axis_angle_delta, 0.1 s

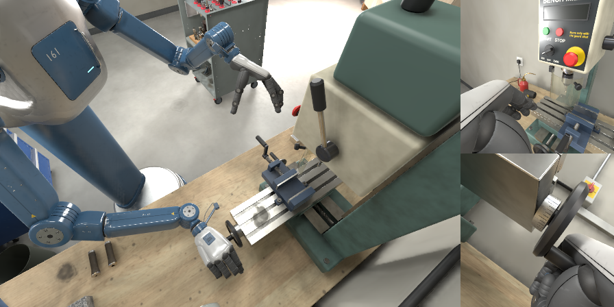R 808 -405 39, 64 -44 -63, 52 -35 78, 0, tips 30 63 114, 24 72 173, 8 62 106, -14 57 94, -31 55 84. L 768 95 372, 16 -56 -81, -98 -17 -7, 136, tips 21 16 175, 30 -149 177, 6 -149 178, -18 -150 173, -40 -147 146. Camera 825 -489 921, -16 55 -82, 97 23 -3

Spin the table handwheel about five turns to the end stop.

right position: 0.9 -1.1 0.0; rotation: 0.72 0.69 -0.03 2.6; thumb: 0.0 0.1 -0.1; index: -0.5 -0.1 -0.1; middle: 0.0 0.0 0.0; ring: 0.0 -0.1 0.1
left position: 0.0 0.0 0.0; thumb: 0.0 0.0 0.0; index: 0.0 0.0 0.0; middle: 0.0 0.0 0.0
